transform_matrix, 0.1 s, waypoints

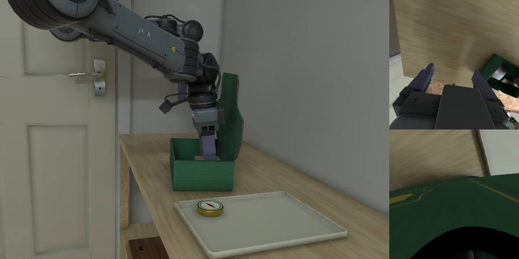R 396 -109 64, 15 -4 -99, -26 -97 0, 39. L 454 211 169, 0 0 -100, 0 -100 0, 94. Camera 81 -801 283, 36 91 -20, 93 -36 5
right matrix: 0.955 -0.257 0.148 0.396 -0.254 -0.966 -0.039 -0.109 0.153 -0.001 -0.988 0.064; gripper: 0.039
left matrix: 1.000 0.000 0.000 0.454 0.000 -1.000 0.000 0.211 0.000 0.000 -1.000 0.169; gripper: 0.094

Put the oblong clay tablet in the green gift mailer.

right matrix: 0.957 -0.250 0.150 0.398 -0.247 -0.968 -0.038 -0.109 0.154 0.000 -0.988 0.047; gripper: 0.033
left matrix: 1.000 0.000 0.000 0.454 0.000 -1.000 0.000 0.212 0.000 0.000 -1.000 0.169
